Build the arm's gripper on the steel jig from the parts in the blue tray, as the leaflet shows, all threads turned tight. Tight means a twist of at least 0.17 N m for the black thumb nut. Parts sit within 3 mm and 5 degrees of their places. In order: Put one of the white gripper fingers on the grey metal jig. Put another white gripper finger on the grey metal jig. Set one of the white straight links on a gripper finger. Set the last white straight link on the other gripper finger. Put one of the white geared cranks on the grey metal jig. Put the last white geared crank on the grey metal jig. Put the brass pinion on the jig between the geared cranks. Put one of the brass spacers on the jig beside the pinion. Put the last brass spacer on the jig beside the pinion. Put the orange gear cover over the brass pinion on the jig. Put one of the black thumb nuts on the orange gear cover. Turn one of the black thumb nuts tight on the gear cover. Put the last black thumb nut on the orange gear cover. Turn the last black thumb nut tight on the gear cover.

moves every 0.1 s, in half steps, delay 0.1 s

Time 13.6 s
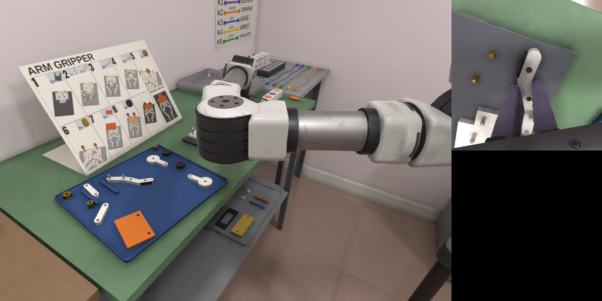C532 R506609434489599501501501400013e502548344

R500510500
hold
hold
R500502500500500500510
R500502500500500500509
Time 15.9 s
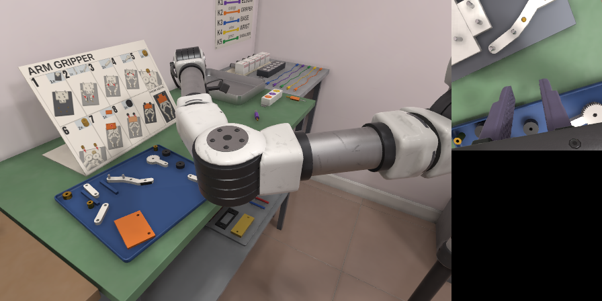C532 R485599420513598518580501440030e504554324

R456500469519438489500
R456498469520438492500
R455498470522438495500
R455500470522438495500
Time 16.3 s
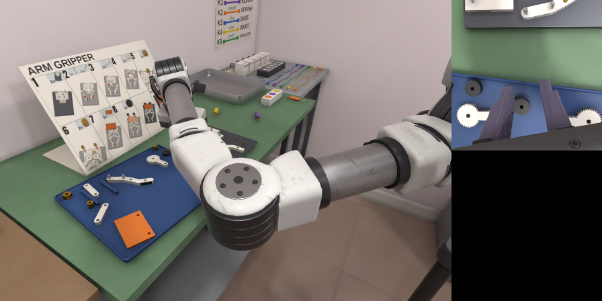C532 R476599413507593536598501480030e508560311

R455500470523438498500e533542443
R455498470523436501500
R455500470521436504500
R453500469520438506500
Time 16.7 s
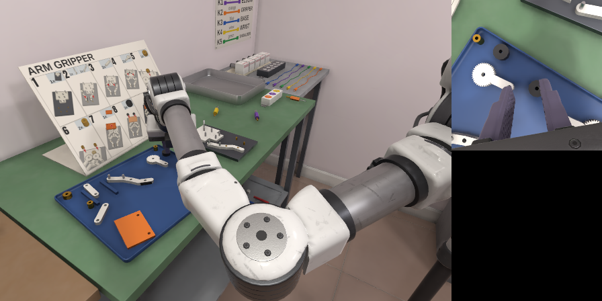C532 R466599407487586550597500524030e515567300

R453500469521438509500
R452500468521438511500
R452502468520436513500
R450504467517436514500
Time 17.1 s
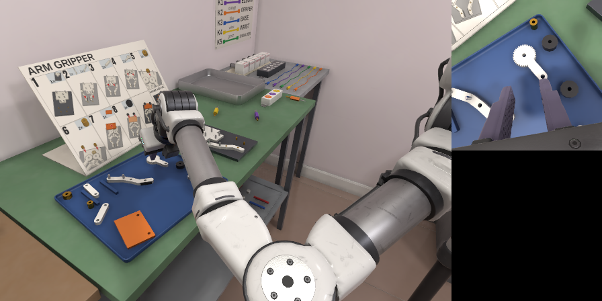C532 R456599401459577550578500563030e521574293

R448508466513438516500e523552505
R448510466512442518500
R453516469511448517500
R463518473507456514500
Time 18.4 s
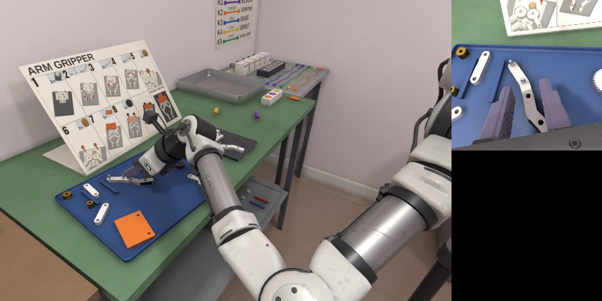C532 R443605391425562525531500595030e527590299

R499524497
R500528500
R500526500
R500518500
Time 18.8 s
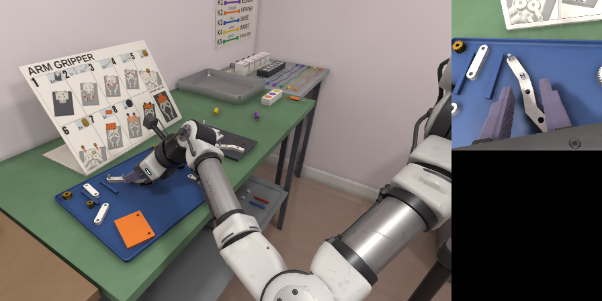C532 R443610391425562523530501595030e528592299

R500510500
hold
hold
R500500500500500500470
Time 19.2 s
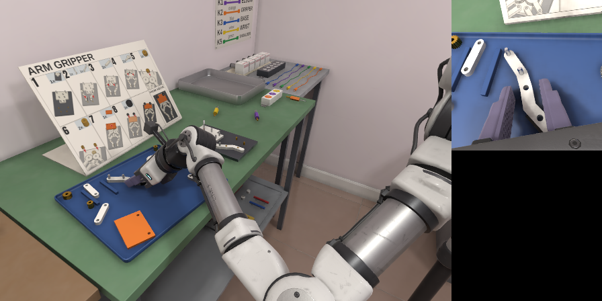C532 R443611391425562523531501595030e529593299

hold
hold
hold
hold
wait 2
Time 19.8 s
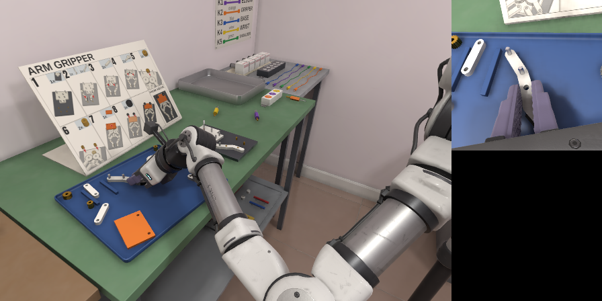C532 R443611391425562523530501595013e529593299

hold
R500482500
R505464503
R524450518500506500500e483476496
R549448539500514500500
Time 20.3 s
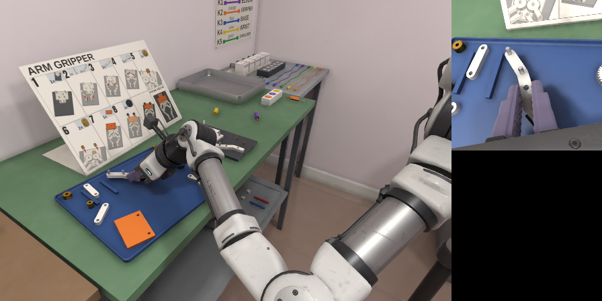C532 R445605392426562524532501595013e527590299

R573460557500524500500
R588476570500528500500
R594488576500532500500
R597492578501534498500e491498513
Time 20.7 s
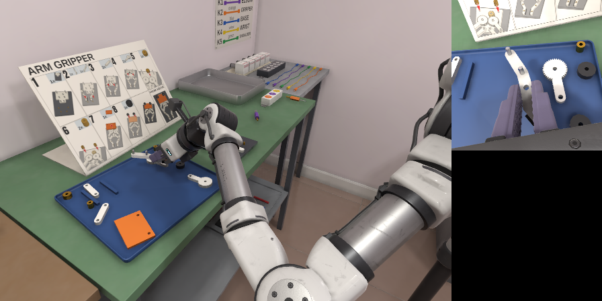C532 R461600405431562537548501588013e526589300

R597494578501536498500e490496515
R599496579500536500500e488498518
R597496578500536500500e486498525
R599498579500536500500e483498530
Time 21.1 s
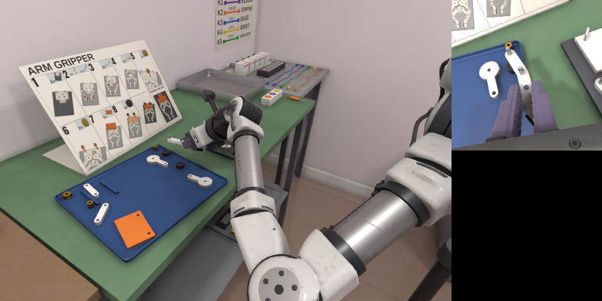C532 R481599421442562553568501573013e523589304

R597498578500536500500e481498536
R598498576500534500500e480498542
R595502574500532500500e481500547
R588508570500528500500e484504549
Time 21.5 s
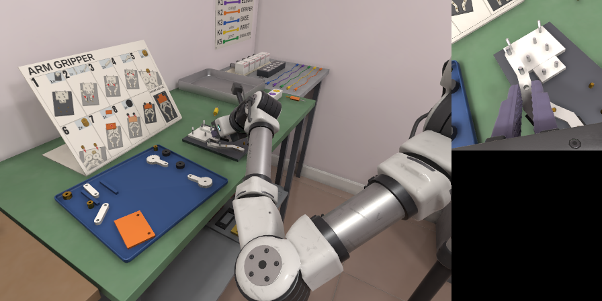C532 R500598437456562565584501555013e519588313

R573520557501522498500e493510543
R555528543501516498500e500512529
R530532524500510500500
R512530510
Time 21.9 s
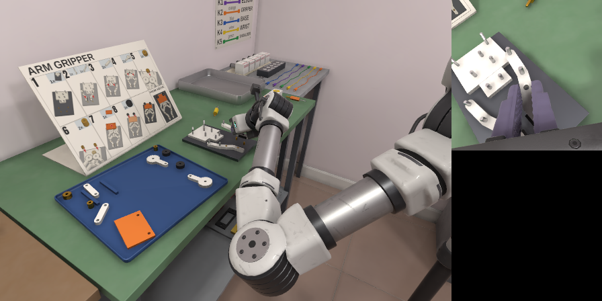C532 R512603446465563570590501544013e518590319

R502518501
hold
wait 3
R500502500
R498506499
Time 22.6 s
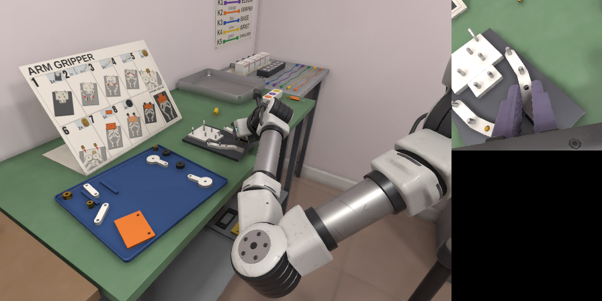C532 R512606446465563570590501544013e519591319

R497508501502500501500
R497508501
R500510500
R500512500
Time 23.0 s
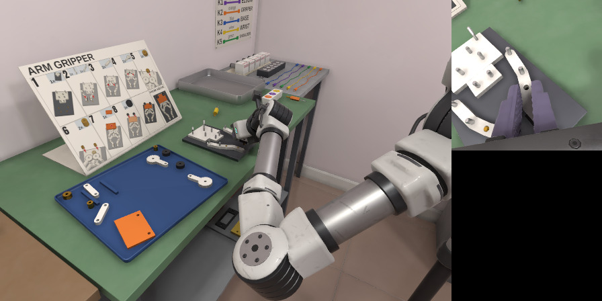C532 R512607446465562570590501544013e520592318

R500512500
R500512500
R500508500
hold
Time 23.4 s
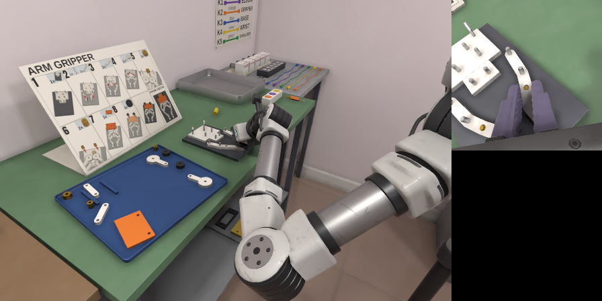C532 R512610446465562570590501544013e521593318

hold
R500502500500500500510
R500502500500500500509
hold
hold
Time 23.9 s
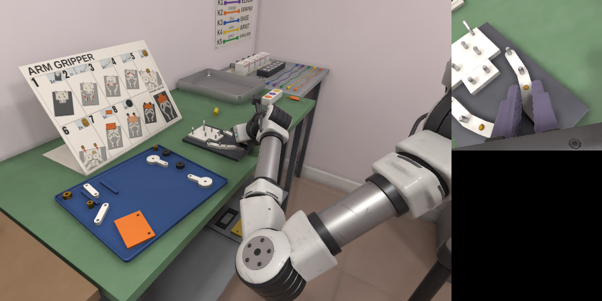C532 R512610446465562570590501544023e521593318

R500502500
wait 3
R500484500
R495466497
R478450479499502502500
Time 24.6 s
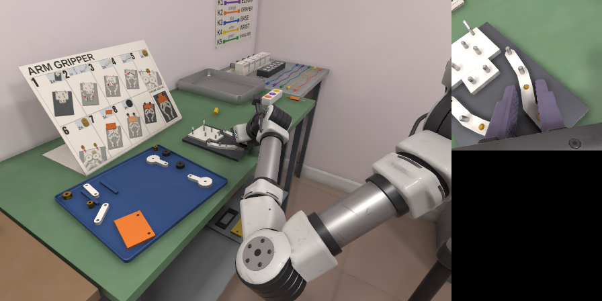C532 R512608446465562570590501544022e520592318

R456450457499506502507
R436462434500510500500
R425478425501512498500
R418492417500512500500
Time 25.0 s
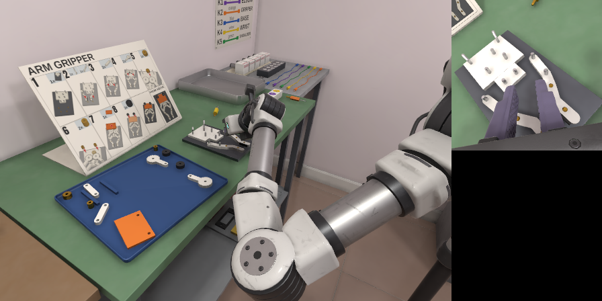C532 R502599437468562571592502540022e520584304

R418496417500514500500
R417500415500514500500
R417500415501514498500
R417502415500514500500
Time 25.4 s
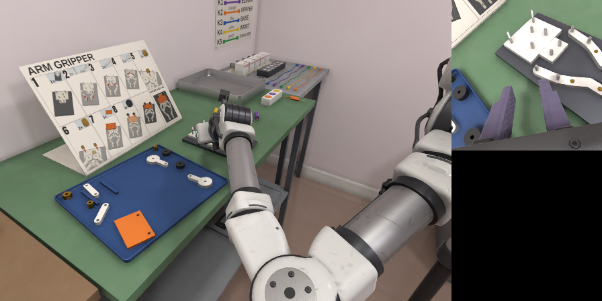C532 R486599420475562574595502531029e525574288

R419500416500516500500
R419500416500516500500
R418500417500516500500
R418502417500516500500
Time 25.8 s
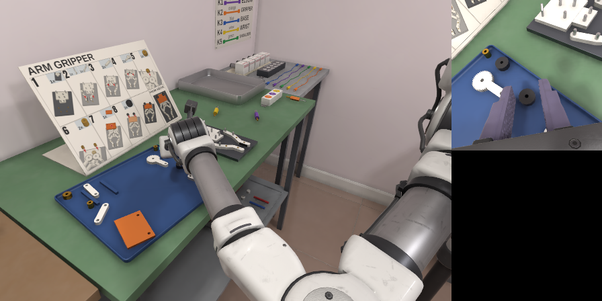C532 R469598402483562576598501521029e528570281

R418502417500516500500
R419502416500514500500
R419502416500514500500
R420506419500512500500
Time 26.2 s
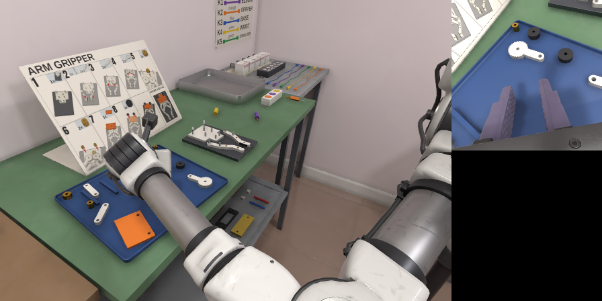C532 R453599385491562578599501511029e527571283

R423510423500510500500
R435516436499510502500
R447520446497508501500
R465526465
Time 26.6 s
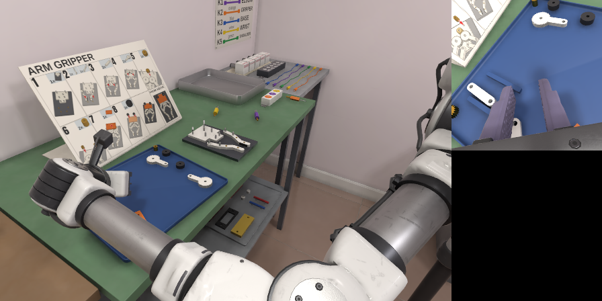C532 R439601371497562578600501503029e522569289

R480524480500502500500
R493516493
hold
hold
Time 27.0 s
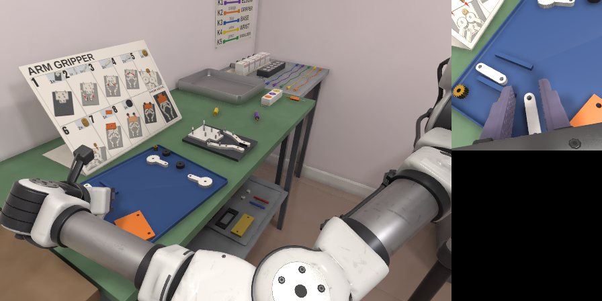C532 R435605367499562578600501501029e521570291

R500508500
R500516500
R500524500
R500526500
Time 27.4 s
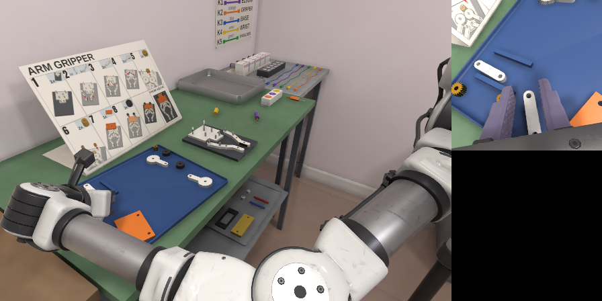C532 R435607367499562578600501501029e521571291

R498524499
R498518499
R500510500
hold
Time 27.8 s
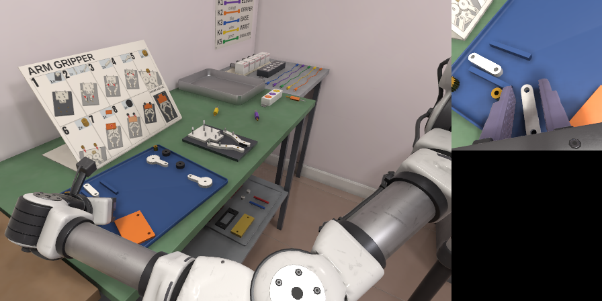C532 R435611367499562578600501501029e521573292

hold
R500500500500500500471
hold
hold
hold
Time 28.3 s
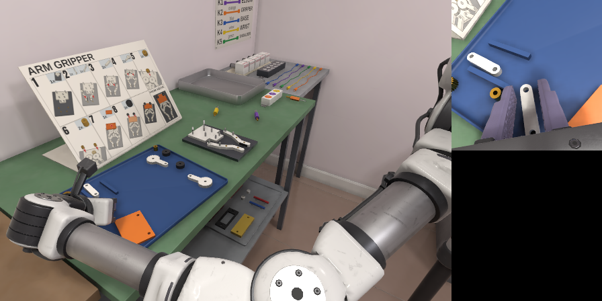C532 R435611367499562578600501501014e521573292

hold
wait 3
R498482499
R502464504
R518448524500498500500
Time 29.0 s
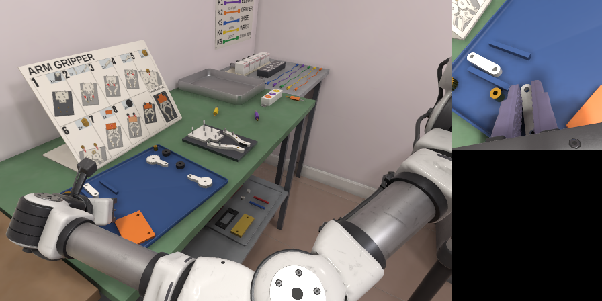C532 R435609367499562578600501501013e521571292

R539448547500494500500
R557460571500492500500
R568476585500492500500
R572488595500492500500
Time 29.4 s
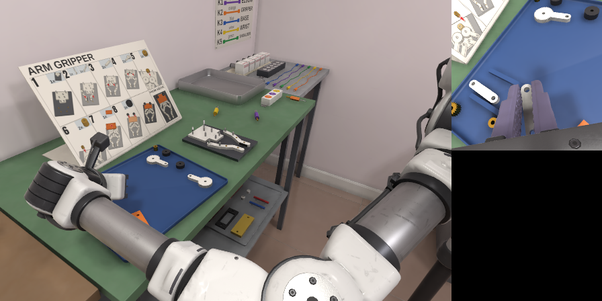C532 R443600377495563578600501506013e524570286

R573492593500490500500
R573492593501488498500
R573494593501488498500
R573496593502488501500
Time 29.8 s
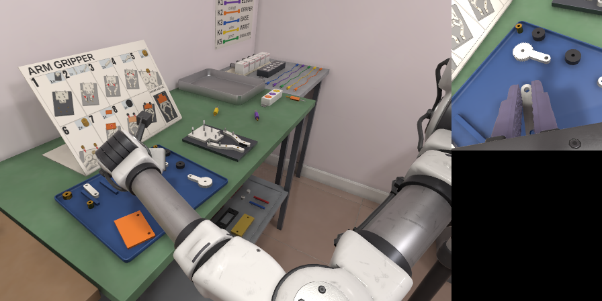C532 R457599396489563577599501513013e525569285

R573496593502488501500e482486517
R573496593500488500500e475486527
R573496593500488500500e469486537
R573496593500490500500e468498546
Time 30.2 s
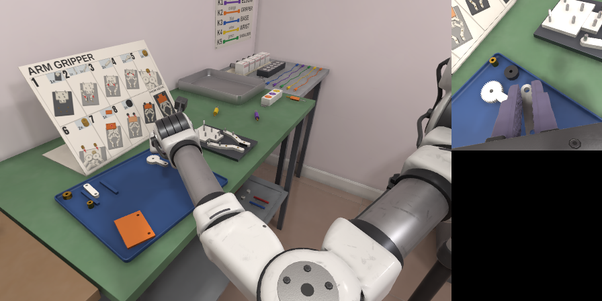C532 R472598415483562576598501521013e520566290

R573498593501490498500
R569500591501490498500
R567506584500490500500
R557512573500492500500
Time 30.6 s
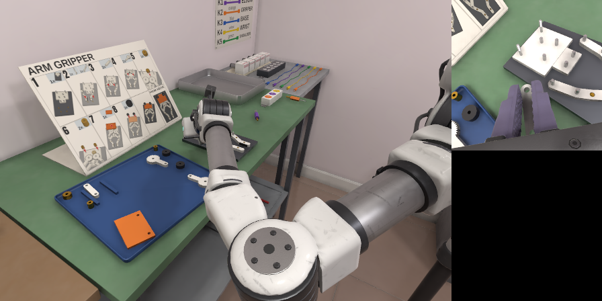C532 R486598434478562575596501528013e514570303

R545520558500494500500
R527526535500496500500
R515526517
R504516505500498500500
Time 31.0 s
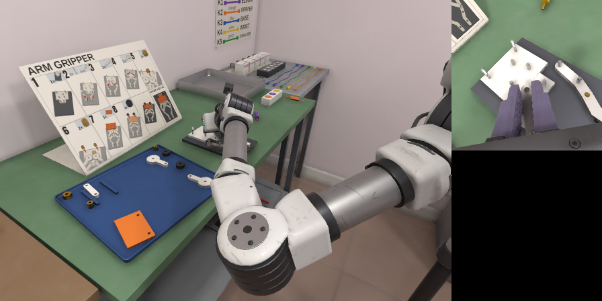C532 R494602444475562574595501532013e513576311

R502506501
hold
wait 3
R499504502
R499506502
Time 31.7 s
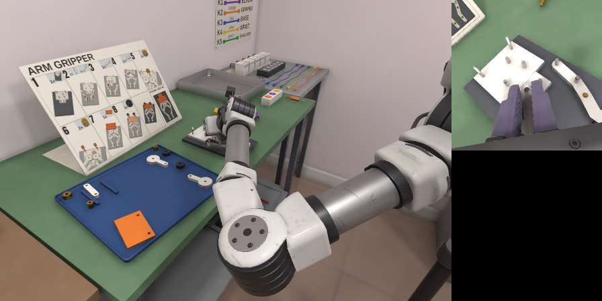C532 R495603445474562574595501532013e514577311

R500508500
R498508499
R500510500
R500510500
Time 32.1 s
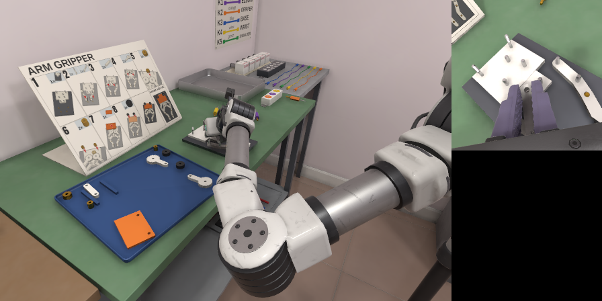C532 R494605445474562574595501532013e514578311

R500510500
R500510500
R500510500
R500508500
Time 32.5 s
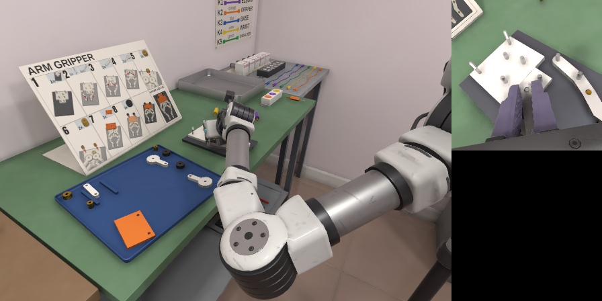C532 R494607445474562574595501532013e515579311

hold
hold
R500502500500500500510
R500502500500500500509
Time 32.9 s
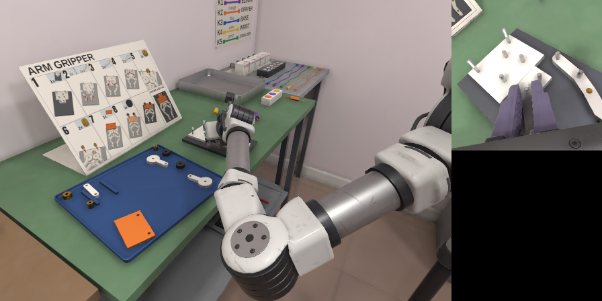C532 R494607445474561575595501532013e515579311

hold
hold
hold
hold
hold
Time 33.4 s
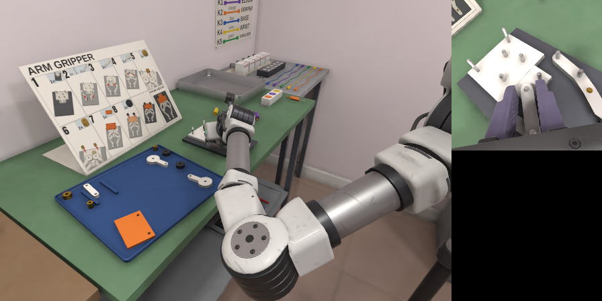C532 R494608445474562574595501532022e515580311

hold
R500484500
R495466497498500499508
R475454479496496499500
R453458459494490498500e490454475
R429468441492486497500
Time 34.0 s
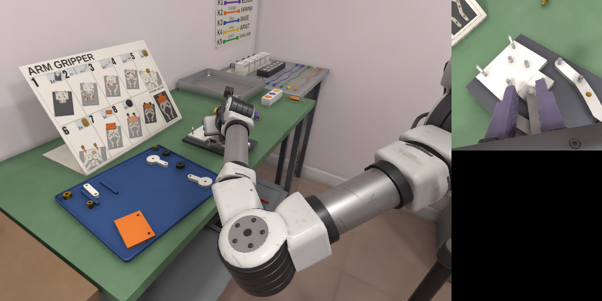C532 R491601442473563573594501534022e513573309

R416482431491484496500
R411492425491484496500
R409498424492482495500
R409500424490480493500
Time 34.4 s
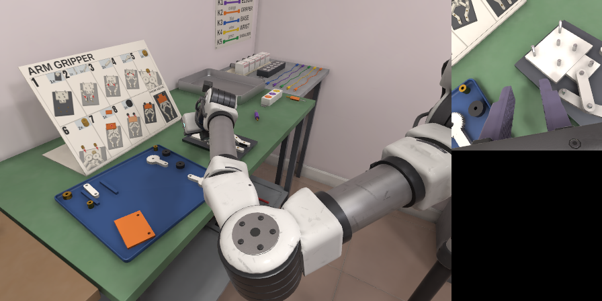C532 R475597428467568566590501544030e514567301

R410500426490480493500
R411500425489480495500
R409502424490480493500
R409502424490480493500
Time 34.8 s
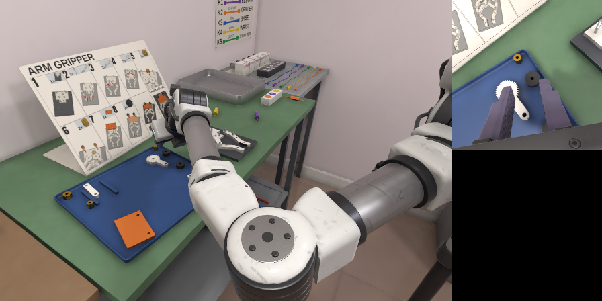C532 R457597413462574556583501556030e515562297

R409500424490480493500
R410500426490480493500
R410502426490480493500
R415506430493482493500
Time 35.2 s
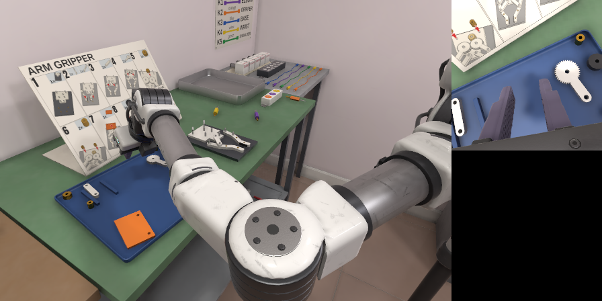C532 R438597398459579545575501567030e514557297

R420510433493484493500
R432516443494488494500
R446520455495490497500
R466524471
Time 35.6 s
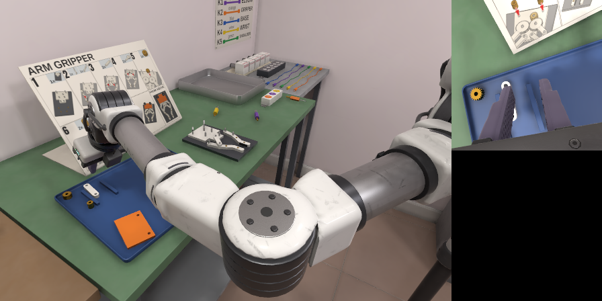C532 R423600385459583538568500574030e512556300

R482522483498496499500
R494516494
hold
R500500500
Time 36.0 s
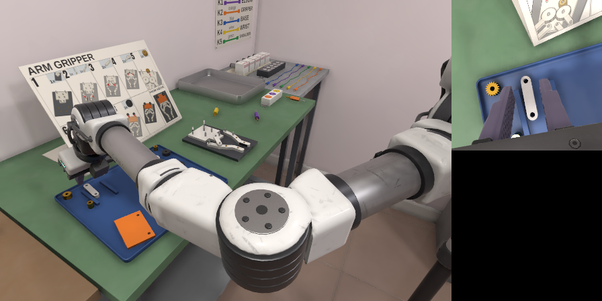C532 R420604382459584536566500575030e512557301

hold
hold
R500502500500500500470
R500508500
R500512500
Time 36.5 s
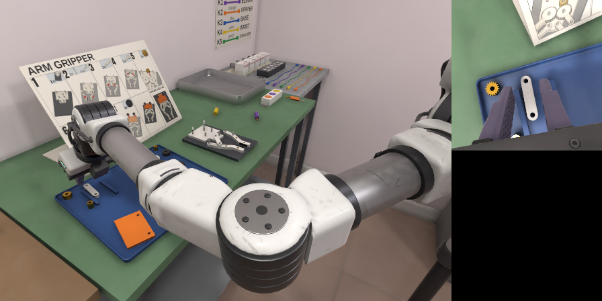C532 R420604382458584536566500575030e512557301

R499512502
R499512502
R500514500
R501514498
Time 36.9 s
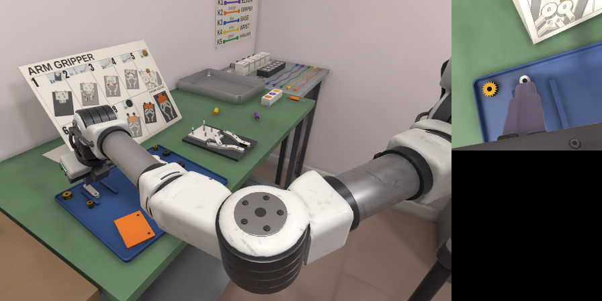C532 R420607382458584536566500575000e512559301

R500512500
R500512500
R500510500
R498508499
